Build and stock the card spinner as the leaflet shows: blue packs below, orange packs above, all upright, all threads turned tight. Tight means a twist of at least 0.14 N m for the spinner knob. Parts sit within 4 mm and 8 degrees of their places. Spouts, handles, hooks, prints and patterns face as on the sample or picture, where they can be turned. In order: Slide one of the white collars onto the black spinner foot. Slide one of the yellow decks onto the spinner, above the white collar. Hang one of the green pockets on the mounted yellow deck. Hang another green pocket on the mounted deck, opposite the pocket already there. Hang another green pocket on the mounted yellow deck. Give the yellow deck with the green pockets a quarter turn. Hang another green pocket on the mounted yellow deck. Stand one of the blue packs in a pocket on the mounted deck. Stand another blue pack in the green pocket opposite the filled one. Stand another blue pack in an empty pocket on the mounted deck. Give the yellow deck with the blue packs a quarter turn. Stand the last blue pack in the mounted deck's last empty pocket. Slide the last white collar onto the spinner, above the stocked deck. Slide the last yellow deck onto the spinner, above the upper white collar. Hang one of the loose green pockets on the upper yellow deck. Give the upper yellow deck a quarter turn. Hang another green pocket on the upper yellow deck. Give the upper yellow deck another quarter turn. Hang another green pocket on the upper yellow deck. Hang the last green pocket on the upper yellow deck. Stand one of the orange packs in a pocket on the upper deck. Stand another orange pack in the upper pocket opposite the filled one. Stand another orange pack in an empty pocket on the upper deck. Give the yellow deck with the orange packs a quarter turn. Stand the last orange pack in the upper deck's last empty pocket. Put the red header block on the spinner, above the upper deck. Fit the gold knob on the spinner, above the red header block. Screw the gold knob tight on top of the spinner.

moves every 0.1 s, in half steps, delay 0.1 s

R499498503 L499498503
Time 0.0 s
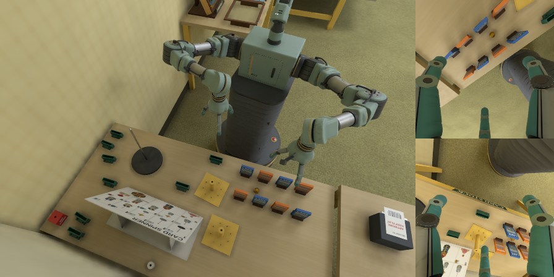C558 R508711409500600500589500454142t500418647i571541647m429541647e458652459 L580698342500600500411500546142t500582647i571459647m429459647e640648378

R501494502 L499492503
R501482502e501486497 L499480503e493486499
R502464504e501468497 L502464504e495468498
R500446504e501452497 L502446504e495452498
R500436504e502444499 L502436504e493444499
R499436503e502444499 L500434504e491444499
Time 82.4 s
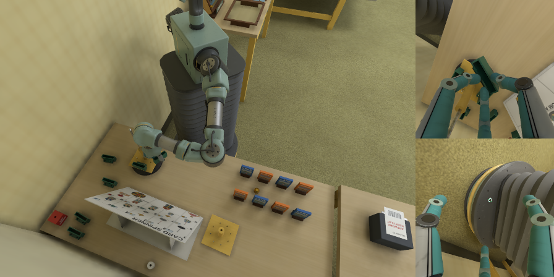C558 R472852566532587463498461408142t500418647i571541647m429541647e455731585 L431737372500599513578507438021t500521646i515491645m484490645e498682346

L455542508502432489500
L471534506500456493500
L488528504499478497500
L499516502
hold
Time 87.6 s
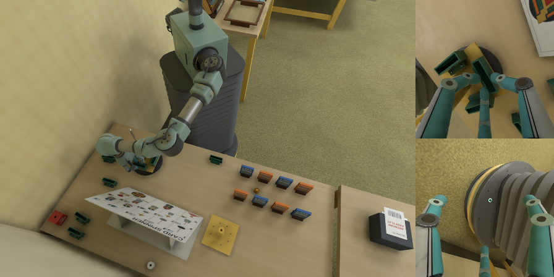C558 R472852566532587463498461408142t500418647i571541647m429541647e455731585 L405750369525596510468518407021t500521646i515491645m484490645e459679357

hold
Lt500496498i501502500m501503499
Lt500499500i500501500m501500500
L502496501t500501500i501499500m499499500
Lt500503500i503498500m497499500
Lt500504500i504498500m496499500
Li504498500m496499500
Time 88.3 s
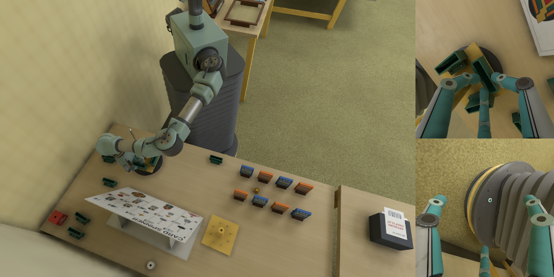C558 R472852566532587463498461408142t500418647i571541647m429541647e455731585 L405750369525596509468517407026t500523646i516490645m482489645e459679357

Lt500502500i504498501m496498501
Lt500501500i504498502m497498501
L505498499503500507500t500501500i504498502m497499501
L511498497507500516500
L516498496510500527500t500501500m499499500
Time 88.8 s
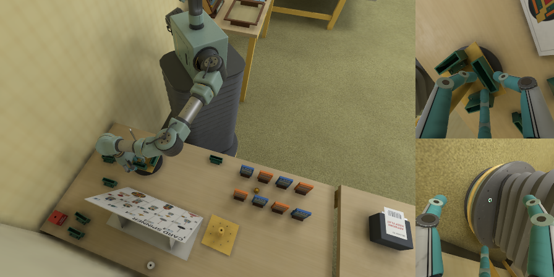C558 R472852566532587463498461408142t500418647i571541647m429541647e455731585 L405750369524597510467518407035t500526647i521487646m478487646e459679357

L519496495510500530500m499499500
L515494495508500526500i501500500
L509496496505500515500
hold
hold
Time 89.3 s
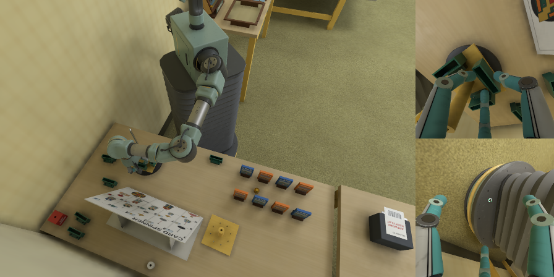C558 R472852566532587463498461408142t500418647i571541647m429541647e455731585 L407750368506599516464517408038t500527647i523487647m476486646e473682351

hold
hold
hold
L502476501500502500500t500504500i503498500m497498500
L504458498499508502500
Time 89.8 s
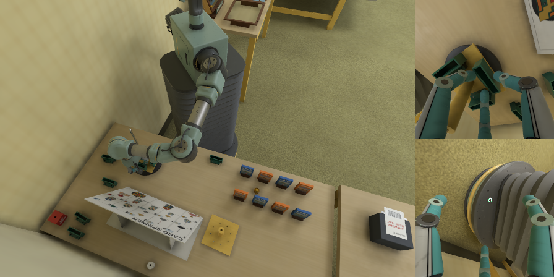C558 R472852566532587463498461408142t500418647i571541647m429541647e455731585 L407750368506598516464517408038t500527647i523487647m476486646e473682351

L509448485500536507500i503498500
L518454471500566512500
L524460463501588514500
L533466464500596516500
L547476472500598516500
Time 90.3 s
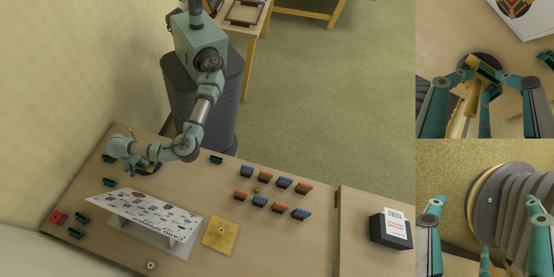C558 R472852566532587463498461408142t500418647i571541647m429541647e455731585 L411739362505599514424513437046t500531647i527484647m473484646e478673347

L561486481499598513500
L578496491499596513500
L589504500500596512500
L599510506500596512500
L603516511498594511500
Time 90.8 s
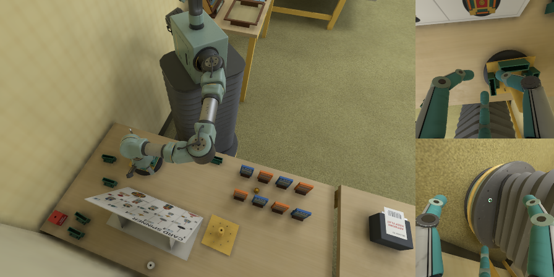C558 R472852566532587463498461408142t500418647i571541647m429541647e455731585 L428739360503599510400502508046t500531647i527484647m473484646e495668343

L605518512498590511500
L604520514498586508500
L599520513499580506500
L596518516499578506500
L594518515499576506500
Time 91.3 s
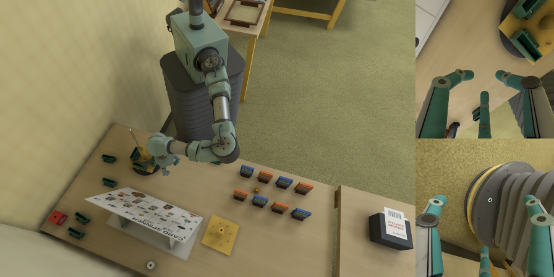C558 R472852566532587463498461408142t500418647i571541647m429541647e455731585 L449743362502600507423497564046t500531647i527484647m473484646e512666343

L588516513497570505500
L559510510498548503500
hold
L505500503
hold
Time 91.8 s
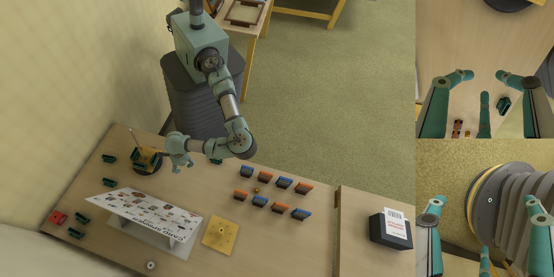C558 R472852566532587463498461408142t500418647i571541647m429541647e455731585 L463746364501600505455496589046t500531647i527484647m473484646e526664345

hold
B500499501
B498495510
L502496501 B496486527
B494476546
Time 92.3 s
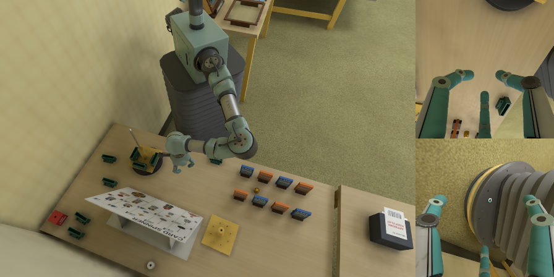C558 R469852568533587464501462408142t500418647i571541647m429541647e451731587 L467747365501600506451496587046t500531647i527484647m473484646e530664349

B492469559
B491467563
B492469560
B494475549
B496484532
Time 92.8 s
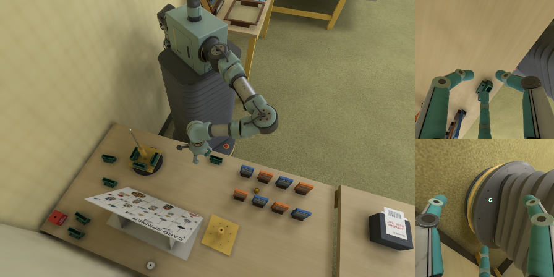C558 R450852577539587470518461410142t500418647i571541647m429541647e432731592 L486746379500600505436497577046t500531647i527484647m473484646e550664371

hold
hold
hold
hold
hold
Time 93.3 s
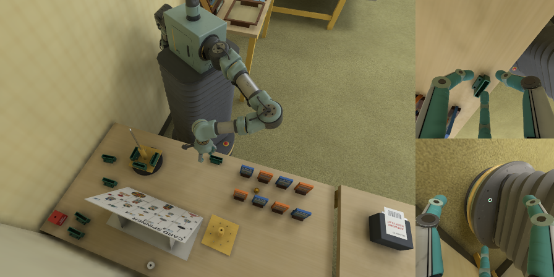C558 R447852578540587472522461410142t500418647i571541647m429541647e425731592 L490747380500600506433496574046t500531647i527484647m473484646e556664379

hold
hold
hold
hold
L507498504499536501500
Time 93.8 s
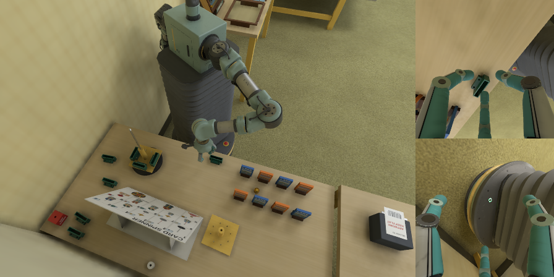C558 R447852578540587472522461410142t500418647i571541647m429541647e425731592 L490746381500600505433496574046t500531647i527484647m473484646e556664379

L514498509497572503500
L520498512496598504500
L524498513496600504500
L535500508494598503500
L549502502494592503500
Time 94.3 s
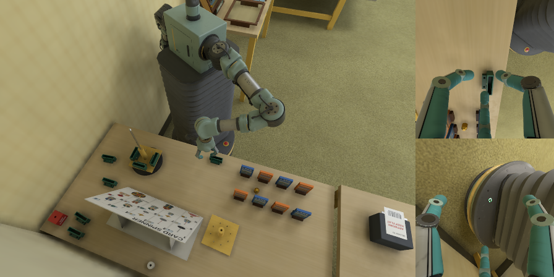C558 R447852578540587472522461410142t500418647i571541647m429541647e425731592 L494746382500600502494498600046t500531647i527484647m473484646e560663381

L561506497496574501500
L564508494497554500500
L545514495499530499500
L525518498
L507516502
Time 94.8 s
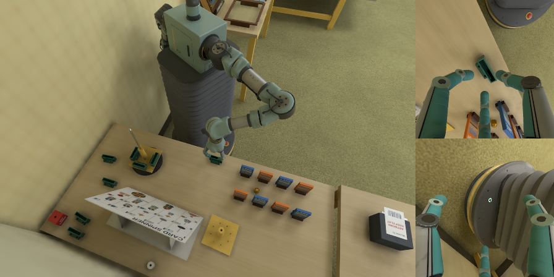C558 R447852578540587472522461410142t500418647i571541647m429541647e425731592 L506749381500600500533500595046t500531647i527484647m473484646e568660387

L501506501500500500500
hold
hold
L500512503499498501500
L499526501
L499540501
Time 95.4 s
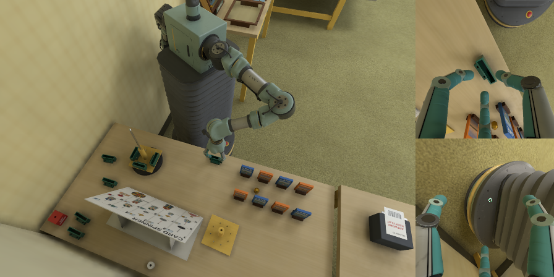C558 R447852578540587472522461410142t500418647i571541647m429541647e425731592 L506752381500600500532500595046t500531647i527484647m473484646e567661386

L500542500
L500538503
L501528501
hold
L501504501
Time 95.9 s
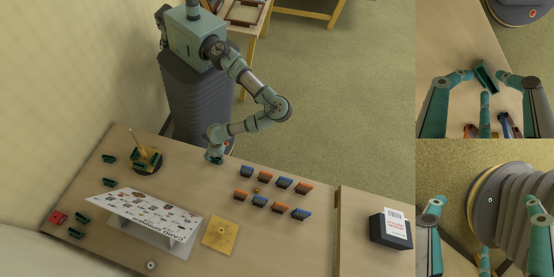C558 R446852578540587472522461410142t500418647i571541647m429541647e425731592 L505761381500600500532500595046t500531647i527484647m473484646e564663384

hold
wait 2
Lt500492500i492504500m507504500
Lt500488500i489506500m510506500
Lt500489500i490506500m510506500
Lt500496499i495503498m505503498
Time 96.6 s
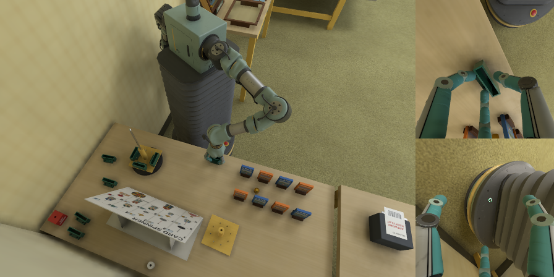C558 R447852578540587472522461410142t500418647i571541647m429541647e425731592 L506761381500600500532500595033t500524647i521487647m478487647e564663384

Lt500494497i492505496m508505496
Lm506505496
Lt500492497i494505497
Lt500493498m505504498
hold
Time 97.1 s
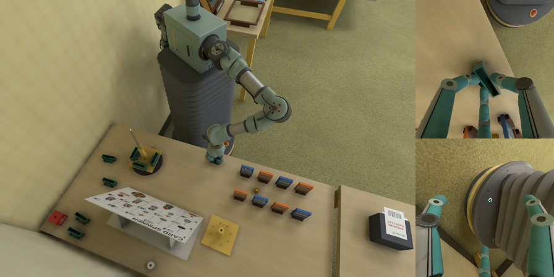C558 R447852578540587472522461410142t500418647i571541647m429541647e425731592 L506761381500600500532500595021t500521646i514490645m485490645e564663384

hold
hold
L494482503
L484466504
L456454506
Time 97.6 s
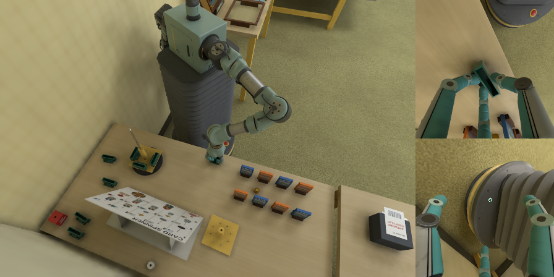C558 R447852578540587472522461410142t500418647i571541647m429541647e425731592 L505761381500600500532500595020t500521647i513490645m487490645e564663384

L425452509499498501500
L391458505e420518452
L371462502
L359468501
L354472508497498500500
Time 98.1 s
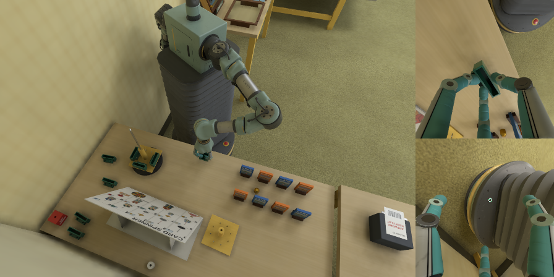C558 R447852578540587472522461410142t500418647i571541647m429541647e425731593 L484750382499600499531501595020t500521647i513490645m487490645e546666374

L354470519t500493497m502505499
L357466527
L359464536
L361464540499500501500i496504498m503504498
L365470542
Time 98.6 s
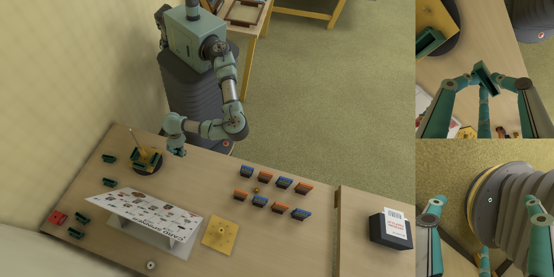C558 R446852578540587472522461410142t500418647i571541647m429541647e425731593 L454745386499600498530502595020t500521647i513490645m487490645e520669368

L371478539499498501500
L385492534
L399500528
L419506523
L436510517
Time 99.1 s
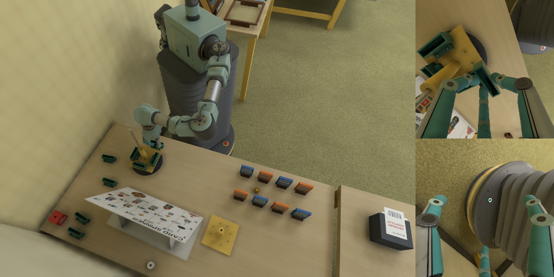C558 R446852578540587472522461410142t500418647i571541647m429541647e425731593 L423741394499600497529503596019t500521647i512490645m487490645e486670371

L462516509
L484520504
L500514500499500501500
L503506500i498505498
L503500500
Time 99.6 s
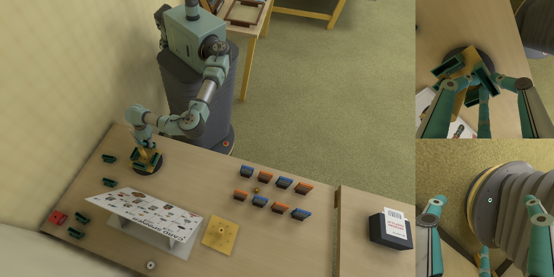C558 R446852578540587472522461410142t500418647i571541647m429541647e425731593 L416745396499600497529503596019t500521647i512490645m487490645e481672373

hold
hold
hold
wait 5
L500500497
L497504494501500499500
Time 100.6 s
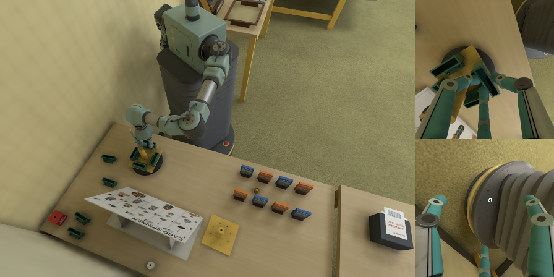C558 R446852578540587472522461410142t500418647i571541647m429541647e425731593 L416745396499600497529504596019t500521647i513490645m487490645e481672373

L494506494503498497500
L494506494
L497506497
L501508499
L503510500i497504498
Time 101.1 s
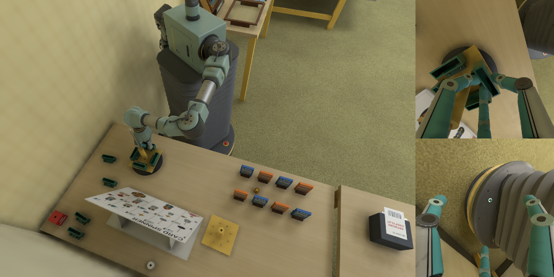C558 R446852578540587472522461410142t500418647i571541647m429541647e425731593 L415747395500600498529502596019t500521647i513490645m487490645e480674374

L503510500
L501510501
L501510501
L501510501
L503510500
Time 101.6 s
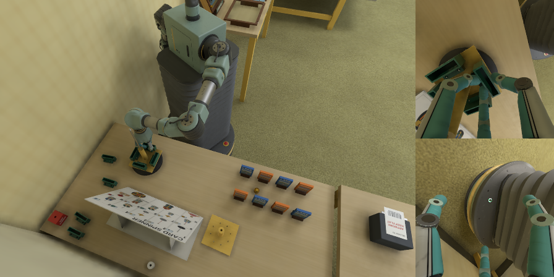C558 R446852578540587472522461410142t500418647i571541647m429541647e425731593 L415750395500600498529502596019t500521647i512490645m487490645e480675374

L503506500
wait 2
Lt500496498i498502499m501502499
L501496501t500499500i500501500m500501500
Lt500501500i501499500m499499500
Lt500503500i503499500m497499500
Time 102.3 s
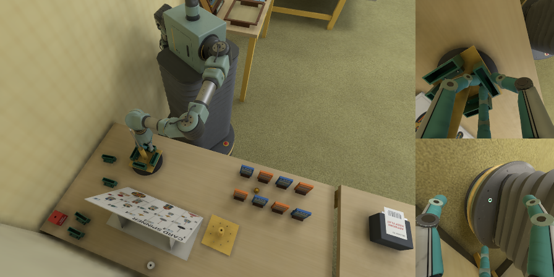C558 R446852578540587472522461410142t500418647i571541647m429541647e425731593 L415751395500600498529502596020t500521647i512490645m487490645e480676375

Lt500504500i504498500m496498500
Lt500505500i507498501m493498501
Lt500503500i507498501m493498501
Li506499501m494499501
hold
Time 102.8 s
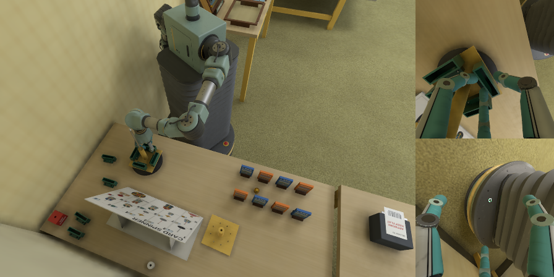C558 R446852578540587472522461410142t500418647i571541647m429541647e425731593 L415751395500600498529502596032t500527647i519487645m481487645e480676375

Li503500501m498500501
L503494500t500499500i501500501
L503478500
L506460503501494501500m500501500
L522452520501470501500
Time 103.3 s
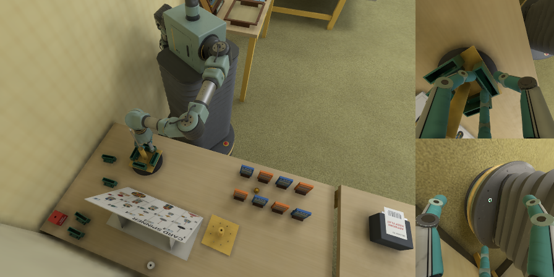C558 R446852578540587472522461410142t500418647i571541647m429541647e425731593 L415750395500600498529502596037t500526647i523486647m477486647e480675374

L543456539501444501500
L562464541500422500500
L567470529501414501500e553518488
L575478508501410501500
L582486490501406501500
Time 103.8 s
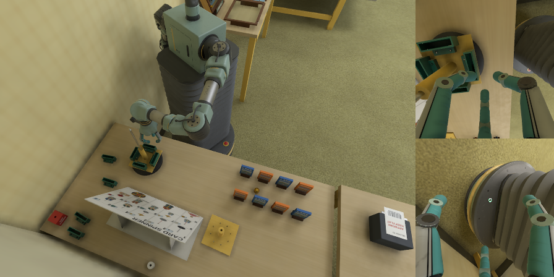C558 R446852578540587472522461410142t500418647i571541647m429541647e425731593 L424741401500600498486502599036t500526647i523487647m477487647e487674372

L587492474500404500500
L587496466500404500500
L587498460501406501500
L588498456501406501500
L590500452501406501500
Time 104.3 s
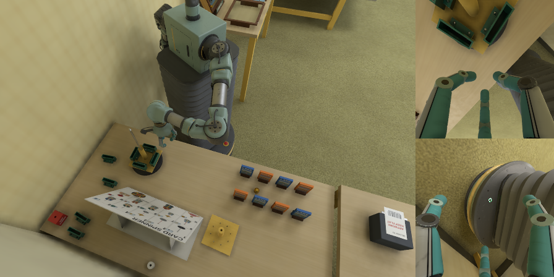C558 R446852578540587472522461410142t500418647i571541647m429541647e425731592 L445739395500600499418500557036t500526647i523487647m477487647e512678369

L588500450500406500500
L587502449500408500500
L586502448500408500500
L586500448500408500500
L586500448500406500500
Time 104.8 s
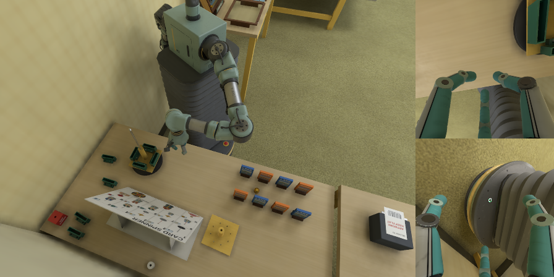C558 R447852578540587472522461410142t500418647i571541647m429541647e425731592 L465740383500600499401500486036t500526647i523487647m477487647e536677373

L586498448501406501500
L584498446501406501500
L583496448500406500500
L581498449500406500500
L580496450500406500500
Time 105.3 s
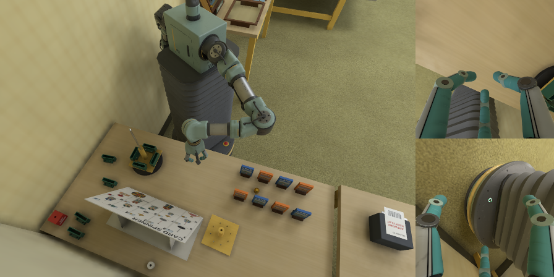C558 R447852578540587472522461410142t500418647i571541647m429541647e425731592 L482740372500600500431500427036t500526647i523487647m477487647e551671377

L580496450500406500500
L580494450500406500500
L579494449500406500500
L579494449500406500500
L579494449500406500500
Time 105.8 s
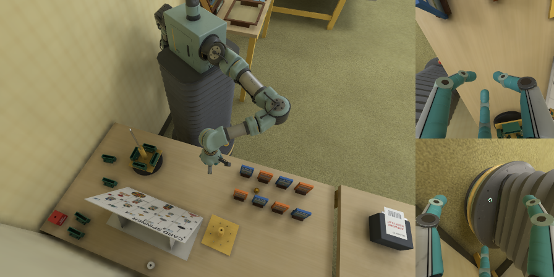C558 R447852578540587472522461410142t500418647i571541647m429541647e425731592 L502740359500600500507500400036t500526647i523487647m477487647e565660385

L579494449500406500500
L576492449500406500500
L574490450500406500500
L574490450500406500500
L574492450500406500500
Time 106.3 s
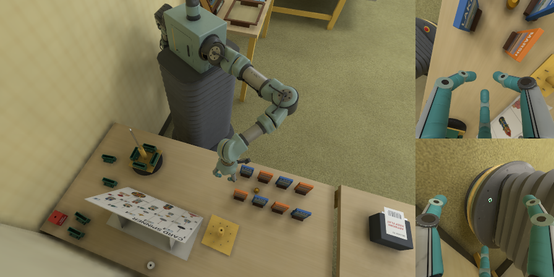C558 R447852578540587472522461410142t500418647i571541647m429541647e425731592 L518739348500600500568500427036t500526647i523487647m477487647e569654388

L573492452500404500500
L571492453500404500500
L570492454500404500500
L567492457500406500500
L564492457500406500500
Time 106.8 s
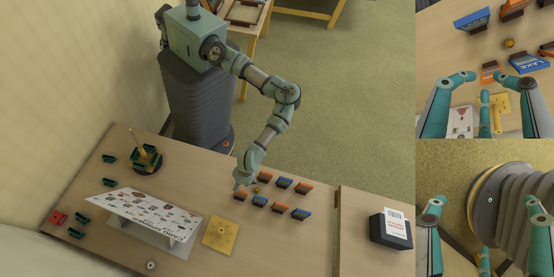C558 R447852578540587472522461410142t500418647i571541647m429541647e425731592 L536738335499600501600501502036t500526647i523487647m477487647e571651389

L561490460500406500500
L559490463500406500500
L554490467500406497500
L549492470500408497500
L543492472501410499500
